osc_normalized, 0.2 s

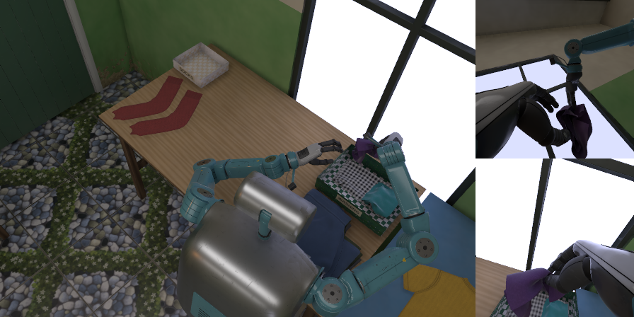R 660 -117 353, 23 39 -89, 95 -30 11, 0, tips 17 40 124, 21 55 125, 5 55 124. L 551 -5 321, 68 -65 -34, -30 17 -94, 49, tips 15 -15 124, 21 -79 125, 4 -79 125. Base. Camera -381 -228 1538, 48 33 -82, 60 -80 3

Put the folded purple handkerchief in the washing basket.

[0.000, 0.000, 0.000, 0.000, 0.000, 0.000, 1.00, 0.000, 0.000, 0.000, 0.000, 0.000, 0.000, 0.000, 0.000, 0.000, 0.022, -0.039, 0.005, 0.001, -0.036, 0.049, -0.06, -0.001, 0.008, 0.000, 0.000, -0.013, 0.000, 0.000, -0.012, 0.000, 0.000, 0.000, 0.000]
